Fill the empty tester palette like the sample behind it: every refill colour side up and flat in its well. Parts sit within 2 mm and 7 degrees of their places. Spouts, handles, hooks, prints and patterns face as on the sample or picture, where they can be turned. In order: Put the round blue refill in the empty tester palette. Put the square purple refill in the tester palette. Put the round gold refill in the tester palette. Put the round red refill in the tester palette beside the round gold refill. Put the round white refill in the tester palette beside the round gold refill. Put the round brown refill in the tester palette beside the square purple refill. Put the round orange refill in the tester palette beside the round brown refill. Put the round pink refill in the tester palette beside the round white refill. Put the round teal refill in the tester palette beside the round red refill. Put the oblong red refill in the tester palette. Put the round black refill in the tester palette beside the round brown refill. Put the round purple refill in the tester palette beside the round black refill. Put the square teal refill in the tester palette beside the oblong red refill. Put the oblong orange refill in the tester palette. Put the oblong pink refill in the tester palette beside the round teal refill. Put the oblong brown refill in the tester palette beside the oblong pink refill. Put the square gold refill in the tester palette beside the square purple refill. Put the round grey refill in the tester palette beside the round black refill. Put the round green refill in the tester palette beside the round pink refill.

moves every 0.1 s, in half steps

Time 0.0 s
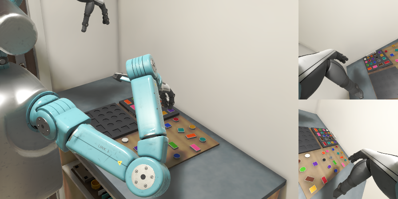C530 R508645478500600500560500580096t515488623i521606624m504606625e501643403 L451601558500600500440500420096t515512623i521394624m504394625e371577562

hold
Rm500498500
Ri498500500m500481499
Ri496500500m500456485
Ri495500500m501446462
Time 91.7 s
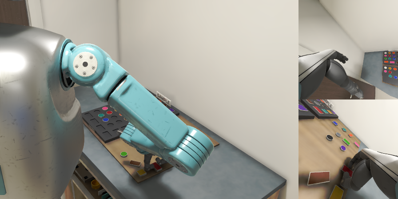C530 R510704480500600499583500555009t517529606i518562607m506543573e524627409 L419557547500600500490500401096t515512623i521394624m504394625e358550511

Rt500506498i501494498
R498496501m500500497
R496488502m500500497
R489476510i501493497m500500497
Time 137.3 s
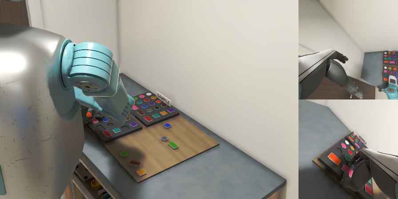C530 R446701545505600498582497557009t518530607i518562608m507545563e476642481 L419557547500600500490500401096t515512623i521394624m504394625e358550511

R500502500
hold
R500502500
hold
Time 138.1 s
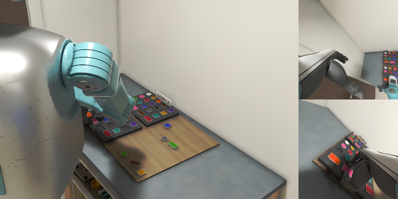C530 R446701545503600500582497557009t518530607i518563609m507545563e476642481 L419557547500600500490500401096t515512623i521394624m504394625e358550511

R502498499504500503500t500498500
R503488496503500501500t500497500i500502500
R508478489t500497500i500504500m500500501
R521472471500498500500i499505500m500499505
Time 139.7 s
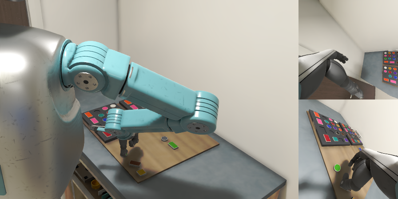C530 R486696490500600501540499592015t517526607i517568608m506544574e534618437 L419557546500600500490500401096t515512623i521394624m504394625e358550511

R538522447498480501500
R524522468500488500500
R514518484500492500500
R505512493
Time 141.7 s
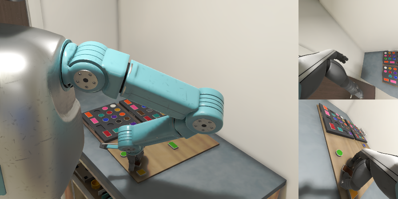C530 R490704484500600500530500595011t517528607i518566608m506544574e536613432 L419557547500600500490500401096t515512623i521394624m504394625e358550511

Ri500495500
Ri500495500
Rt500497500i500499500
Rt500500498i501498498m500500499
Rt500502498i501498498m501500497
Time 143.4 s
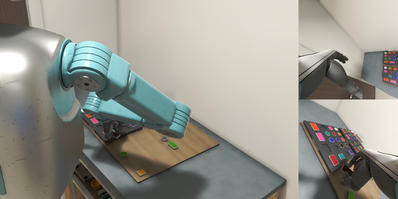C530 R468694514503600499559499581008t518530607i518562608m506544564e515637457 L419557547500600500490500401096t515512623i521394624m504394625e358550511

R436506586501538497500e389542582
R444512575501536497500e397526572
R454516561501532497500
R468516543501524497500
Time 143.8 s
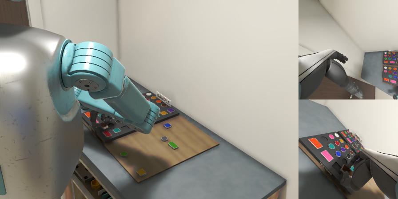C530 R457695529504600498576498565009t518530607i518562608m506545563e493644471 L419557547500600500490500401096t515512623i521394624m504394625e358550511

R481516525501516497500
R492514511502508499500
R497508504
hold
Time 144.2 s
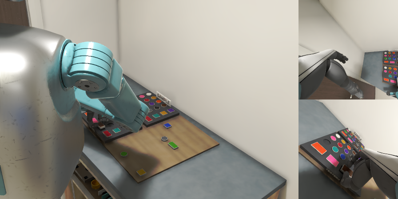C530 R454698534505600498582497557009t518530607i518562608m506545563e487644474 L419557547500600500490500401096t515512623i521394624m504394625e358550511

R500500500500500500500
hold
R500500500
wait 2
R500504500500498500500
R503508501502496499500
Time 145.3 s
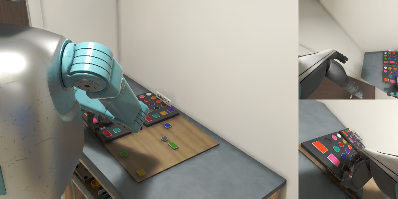C530 R454700534506600499581496558009t518530607i518562608m506545563e487645473 L419557547500600500490500401096t515512623i521394624m504394625e358550511

R497504499
R500506500
hold
R500504500
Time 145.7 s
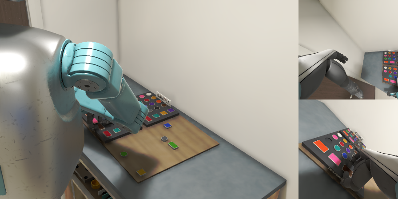C530 R454701534506600499581496558009t518530607i518562608m506545563e487645473 L419557547500600500490500401096t515512623i521394624m504394625e358550511

hold
hold
hold
R500500500501500502500t500503499i501496499
R500500500504500503500t500500501i500499500
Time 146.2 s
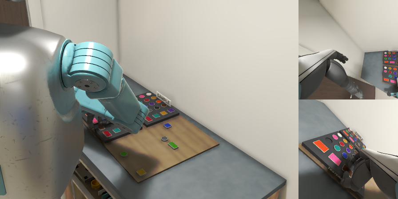C530 R454701534505600500581496558009t518530607i518563608m506545563e487645473 L419557547500600500490500401096t515512623i521394624m504394625e358550511

R500500500504500504500t500499500i500501500
R502498499504500504500t500498500i500502500
R504488496t500497500i500503500
R508480489t499495500i499506500m500499505
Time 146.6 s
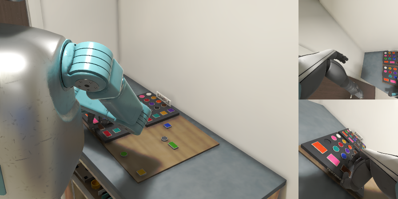C530 R454700533503600502581497558013t518527607i518565608m506545563e489645472 L419557547500600500490500401096t515512623i521394624m504394625e358550511

R519472470m500500506
R533470450m500500506
R549474428m500500506e569492454
R560480414500500500500t500500499m500499505e579486443
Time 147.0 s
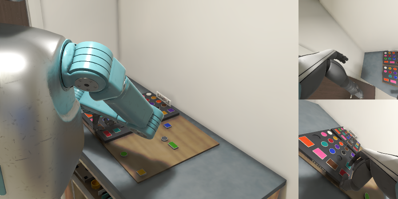C530 R460694524503600502581497558018t517524607i517569608m506544571e498645466 L419557547500600500490500401096t515512623i521394624m504394625e358550511

R564488405e582482432
R565494402498500501500
R565498402m500500501
R568500403
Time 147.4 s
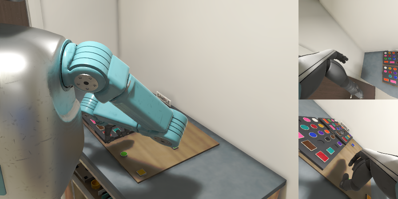C530 R474693504502600502581497559017t517524606i517569608m506543574e515640450 L419557547500600500490500401096t515512623i521394624m504394625e358550511

R568506403496502502500
R566510404e566434431
R562514409
R557516418498500501500
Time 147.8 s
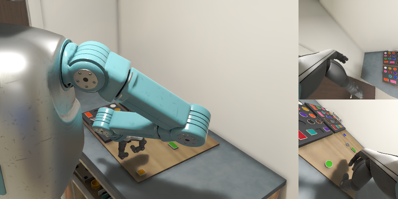C530 R489695482501600501581499558017t517524606i517569608m506543574e529627435 L419557547500600500490500401096t515512623i521394624m504394625e358550511

R546520432
R537522448
R523522466
R513518482
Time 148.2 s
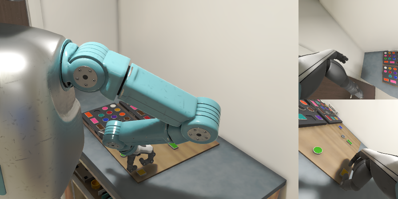C530 R496699472500600501581499558017t517524606i517569608m506543574e534618429 L419557547500600500490500401096t515512623i521394624m504394625e358550511

R505512493498500501500
hold
hold
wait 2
R500506500500502500500
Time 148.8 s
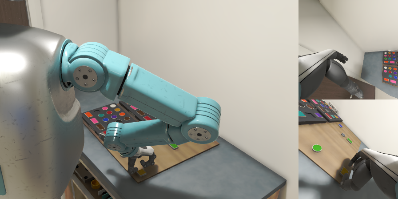C530 R496700472500600500581500558017t517524606i517569608m506543574e534618429 L419557547500600500490500401096t515512623i521394624m504394625e358550511

R500512500
R500518500500502500500
R500518500
R500514500
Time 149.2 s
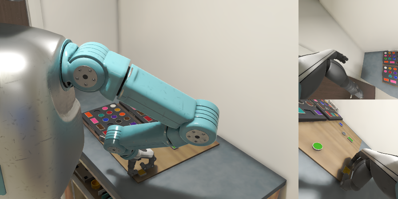C530 R496703472500600500582500557017t517524606i517569608m506543574e533620428 L419557547500600500490500401096t515512623i521394624m504394625e358550511

R500510500
hold
hold
hold
Rt501505500i501494499
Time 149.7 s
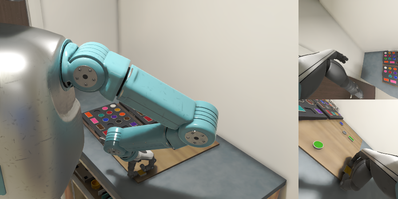C530 R496704472500600500582500557017t517524606i517569608m506543574e532621428 L419557547500600500490500401096t515512623i521394624m504394625e358550511

hold
Ri501495500
Rt500498500i500499500
Rt500500499i500498499m500500499
Rt500502499i501496498m500500497
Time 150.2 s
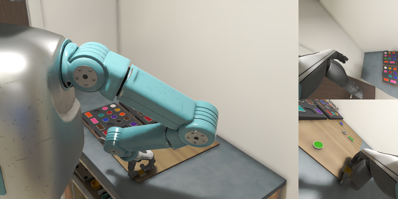C530 R496704472500600500582500557012t517527606i518564608m506543574e532621428 L419557547500600500490500401096t515512623i521394624m504394625e358550511

Rt500502499
Rt500504499i501495499m500500497
R500498500i500495498m500500497
R500494500t500505498i500494497m500500497
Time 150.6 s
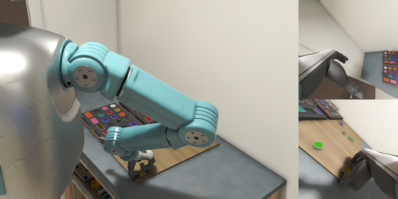C530 R496704472500600500582500557011t518528607i518564608m506544570e532621428 L419557547500600500490500401096t515512623i521394624m504394625e358550511

R500488504t500506498i501493497m500500497
R497482508500496500500
R496478518502490499500m500500497
R491476527501480497500
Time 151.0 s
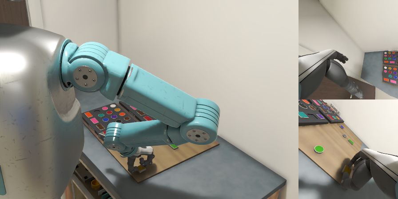C530 R496700474500600500579500561011t518528607i518564608m506544566e533619429 L419557547500600500490500401096t515512623i521394624m504394625e358550511

R488476539501472497500m500500497
R487478549501464497500
R485482555501462497500
R483484560502460499500t500506497m500501499
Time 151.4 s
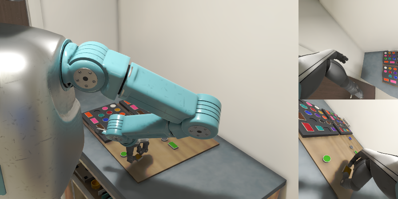C530 R493696485502600501561498579011t518528607i518564608m506544564e534617432 L419557547500600500490500401096t515512623i521394624m504394625e358550511

R481486565502460499500
R482488567501460497500e503494528
R479492566501462497500
R481494565502462499500
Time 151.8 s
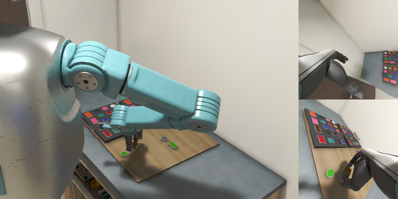C530 R489694497503600502540497592012t518528607i518564608m506545563e534617437 L419557547500600500490500401096t515512623i521394624m504394625e358550511

R481496565502460499500
R482496567501460497500
R480498568501460497500
R479500566502462499500
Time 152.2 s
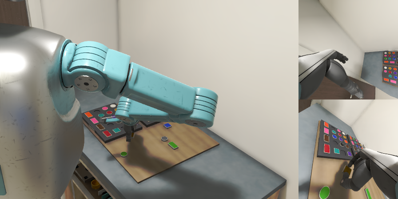C530 R485693513504600504508496600012t518528607i518564608m506545563e533617442 L419557547500600500490500401096t515512623i521394624m504394625e358550511

R480502564502462499500
R484504562501460497500
R484506557501460497500
R486508552502460499500
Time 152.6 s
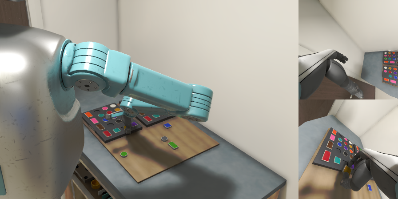C530 R481694524504600505484495599012t518528607i518564608m506545563e531618450 L419557547500600500490500401096t515512623i521394624m504394625e358550511

R487510545502460499500
R489510537501460497500e494486541
R492510529501462497500e494482541
R494510523501466497500
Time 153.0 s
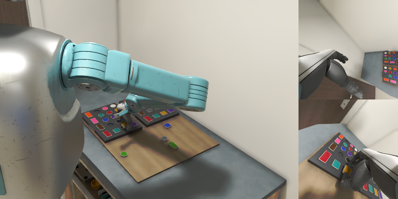C530 R479697533504600507454495589012t518528607i518564608m506545563e530616458 L419557547500600500490500401096t515512623i521394624m504394625e358550511

R495512516502472499500
R497510508502482499500
R501506502500490500500
R500504500
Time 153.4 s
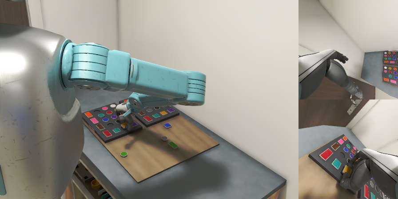C530 R478698534503600509443495582012t518528607i518564608m506545563e529614462 L419557547500600500490500401096t515512623i521394624m504394625e358550511

hold
hold
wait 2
R501504502
R502508504499502498500
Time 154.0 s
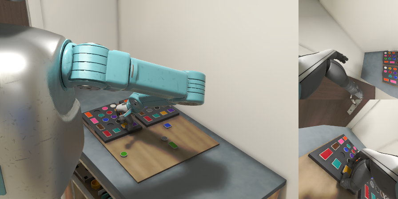C530 R478699535503600508443495582012t518528607i518564608m506545563e529614463 L419557547500600500490500401096t515512623i521394624m504394625e358550511

R502510504
R501506502
R501504497
R500504496
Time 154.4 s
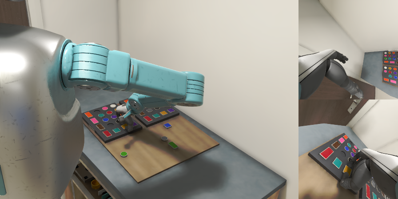C530 R478700534504600508444496583012t518528607i518564608m506545563e528615463 L419557547500600500490500401096t515512623i521394624m504394625e358550511

R499504498
R500504500
R500504500
R500504500
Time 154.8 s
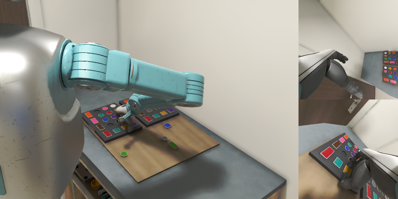C530 R478701534504600508444496583012t518528607i518564608m506545563e528616463 L419557547500600500490500401096t515512623i521394624m504394625e358550511

hold
hold
R500502500
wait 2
R500502500499500503500t500503498i500497499
